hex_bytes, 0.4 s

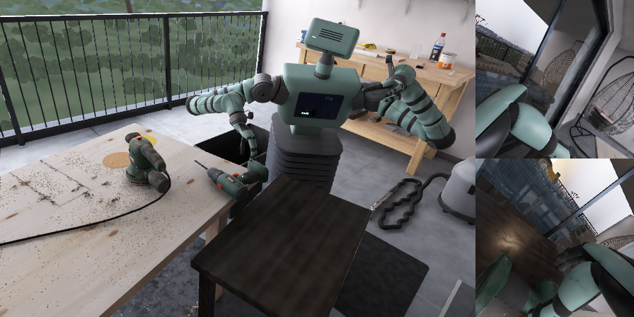R 75 554 968, 5 97 -25, 44 -24 -87, 70, tips 13 -2 105, 18 81 105, 3 81 105. L 437 277 904, -93 22 -31, -29 13 95, 81, tips 13 10 103, 18 -89 104, 3 -89 105. Camera 1434, 4 51 86, 100 -7 0

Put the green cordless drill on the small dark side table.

7D68A38C89974A94D420C800800800800800800800800800800800800800800800000800800800800800800800800800
